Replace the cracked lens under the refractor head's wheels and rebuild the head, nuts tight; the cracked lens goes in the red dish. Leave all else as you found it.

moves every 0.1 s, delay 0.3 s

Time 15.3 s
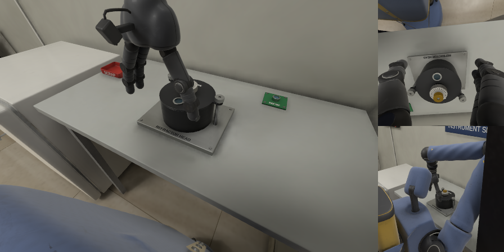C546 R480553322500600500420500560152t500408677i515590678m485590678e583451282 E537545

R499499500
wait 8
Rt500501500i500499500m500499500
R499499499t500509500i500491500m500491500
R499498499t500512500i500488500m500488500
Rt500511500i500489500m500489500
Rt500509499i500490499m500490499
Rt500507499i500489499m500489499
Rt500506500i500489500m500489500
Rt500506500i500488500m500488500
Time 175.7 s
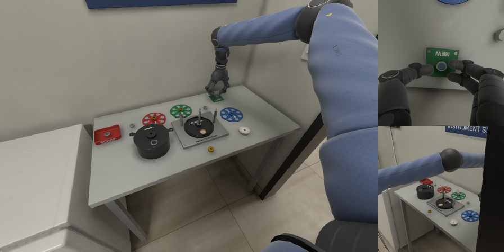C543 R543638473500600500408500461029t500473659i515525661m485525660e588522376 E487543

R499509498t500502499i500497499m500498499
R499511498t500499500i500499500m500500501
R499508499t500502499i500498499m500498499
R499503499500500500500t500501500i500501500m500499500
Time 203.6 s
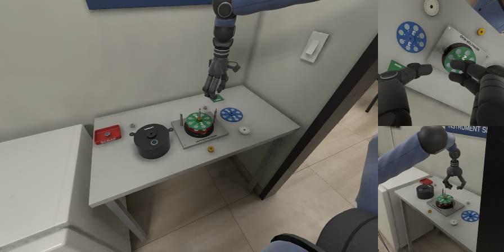C543 R535604413499600499438499421035t500470659i515528660m485528660e619491349 E487543

R535533520
R530538517
R523542513
R515540508
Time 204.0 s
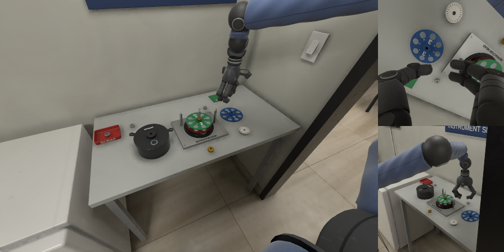C543 R550616422499600499438499421035t500470659i515528660m485528660e626502350 E487543

R506531503e505527509
R500519499e506526507
R499509498e505519504
R499502498e502512503
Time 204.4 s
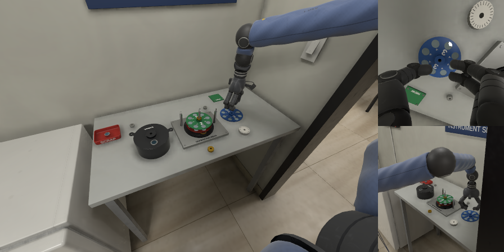C543 R559634428500600499438499421035t500470659i515528660m485528660e628512353 E487543

Re501507502
hold
hold
R499506499t500501500i500499500m500499500
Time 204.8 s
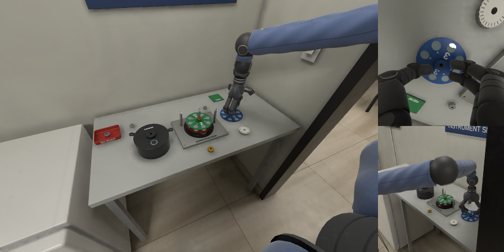C543 R559638428500600500438500421035t500470659i515528660m485528660e630517354 E487543

R499513499
R499515498
R499512498
R499507498
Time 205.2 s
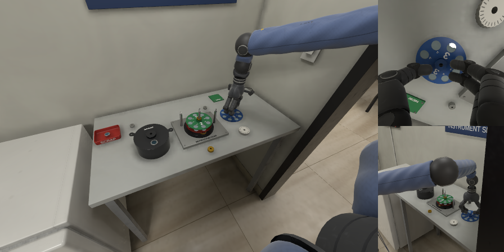C543 R559640428500600500438500421034t500471658i515527660m485528660e630519355 E487543

hold
Rt500504500i500495500m500495500
hold
Rt500504500
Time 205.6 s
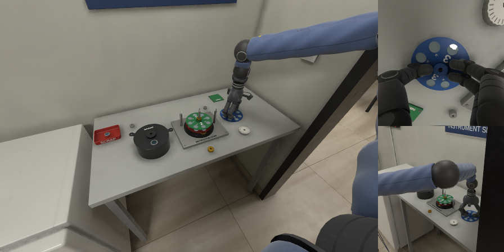C543 R559644428500600500438500421033t500471658i515526660m485527660e630521355 E487543

Rt500498500i500496500m500496500
Ri500496501m500501501
Ri500496501
Ri500496501
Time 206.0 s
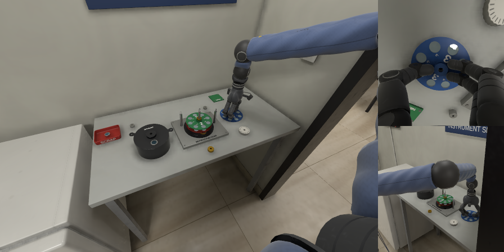C543 R559644428500600500438500422025t500474658i515522659m485522659e630521355 E487543

Ri500495501
Ri500495500
Ri500495500
Rt500509497i500497498m500495498
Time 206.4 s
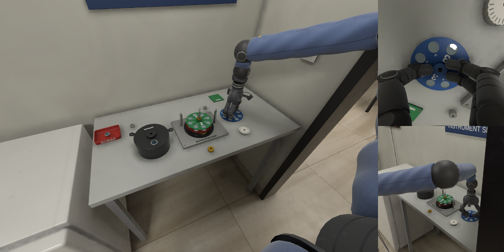C543 R559644428500600500438500421025t500471658i515517660m485522660e630521355 E487543

Rt500516494i500492495m500490496
Rt500521491i500488493m500486494
Rt500518492i500487493
Rt500519492i500485493m500486494
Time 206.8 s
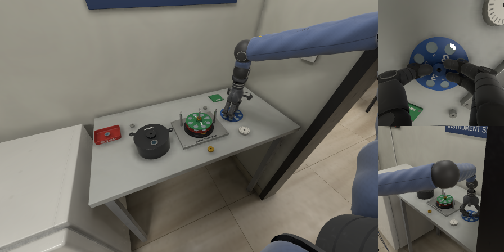C543 R559644428500600500438500422022t500473658i515515660m485520659e630521355 E487543

Rt500518491i500485492
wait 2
R500494499
R500485499
R498470499t500516492m500486493e499487496
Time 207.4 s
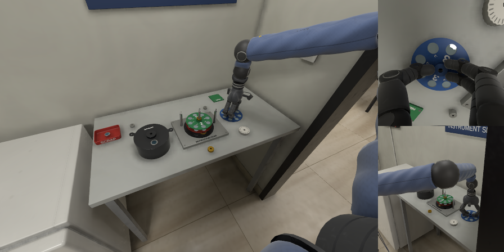C543 R559644428500600500438500421020t500476658i515516660m485521660e630521355 E487543

R496458497t500513493i500488493m500489494e497481495
R492450495t500514493i500487493m500487494e497479494
R488449492t500516492i500485492m500486493e495479495
R480453488t500517491i500484491m500485492e492480497
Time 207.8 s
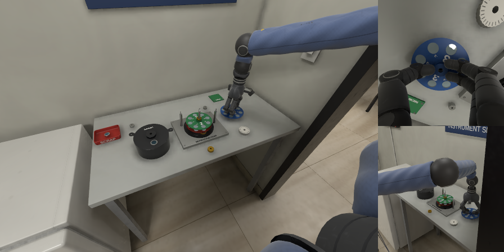C543 R558631427500600500438500421020t500476659i515516661m485521660e631515352 E487543

R473459483e488481499
R466467479e485481501
R461473476e479473501
R458481473e476475503
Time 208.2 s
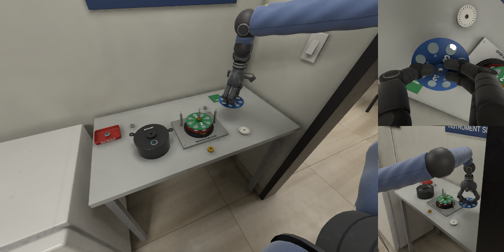C543 R550614423500600501438500421020t500476659i515516661m485521660e628506350 E487543

R456487472e478485506
R455491472e479492508
R456493472e479494509
R456494472e478495510
